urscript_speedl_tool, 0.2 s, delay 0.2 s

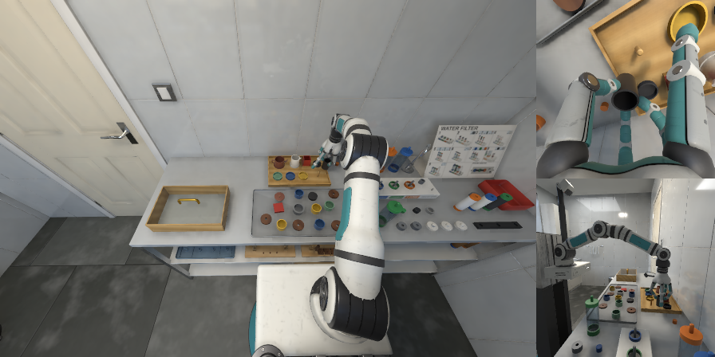R 339 724 729, 0 100 -1, -20 1 98, 36, tips 0 -26 146, 98 -32 141, 15 21 146, -16 21 146, -90 -29 145. Base. Camera 821, 0 77 64, 100 0 0

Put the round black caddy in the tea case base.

speedl(in_tool([0.030, 0.072, 0.000, -0.01, 0.00, 0.02]), a=5)
rq_move(221)
set_thumb([0.000, 0.000, 0.000])
set_index([0.000, 0.000, 0.000])
set_middle([0.000, 0.000, 0.000])
set_ring([0.000, 0.000, 0.000])
set_little([0.000, 0.000, 0.000])
set_base([0.000, 0.000, 0.00])
